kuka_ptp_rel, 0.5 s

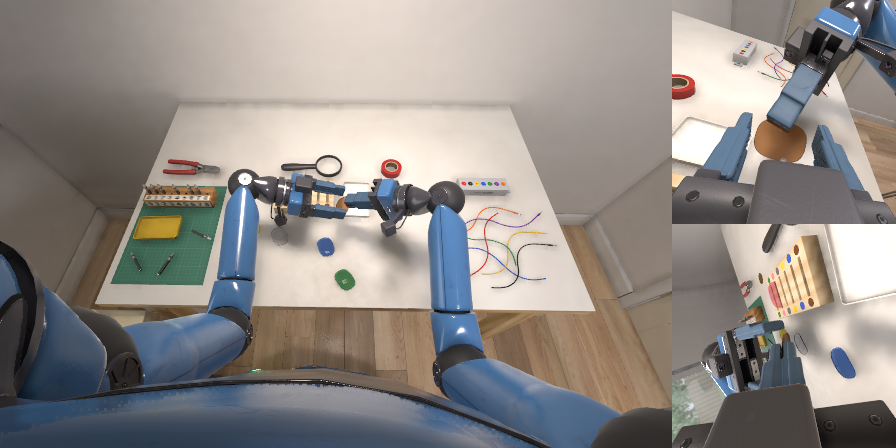R joints -9 12 100 55 -82 27, 540 43 924, 20 85 -48, -5 -48 -88, 2. L joints 9 12 92 76 -94 -71, 533 70 923, 14 -96 -26, -98 -17 11, 65. Torso joints 627. Camera 98 11 1538, 52 8 -85, 16 -99 0

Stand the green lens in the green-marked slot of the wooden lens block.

R: PTP_REL {A1 -1.14, A2 5.26, A3 1.78, A4 -7.45, A5 -6.79, A6 3.67}
R: GRIP(0.0)
L: PTP_REL {A1 2.98, A2 -5.64, A3 11.06, A4 -3.70, A5 -2.15, A6 5.68}
